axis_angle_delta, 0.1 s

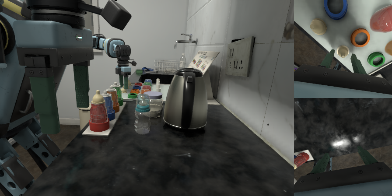R 402 -431 180, 0 1 -100, -1 -100 -1, 89. L 335 366 44, 1 0 -100, 58 -81 1, 52. Base. Camera 534 -680 276, -5 96 -27, 100 6 3

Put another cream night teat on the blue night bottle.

right position: 0.0 0.0 0.0
left position: 0.0 0.0 -1.6; rotation: 0.66 -0.75 0.08 0.2
base: 0.0 0.0 0.0
